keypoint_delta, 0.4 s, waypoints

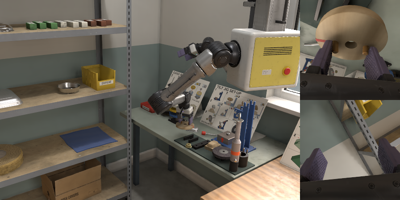R 220 385 1967, -80 49 35, -55 -35 -76, 94. L 241 774 1830, 15 97 17, -84 4 54, 60. Base. Camera 888, 1 33 94, 100 -2 0

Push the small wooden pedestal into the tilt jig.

R500500500 L564471502537501496474502449 B500500500
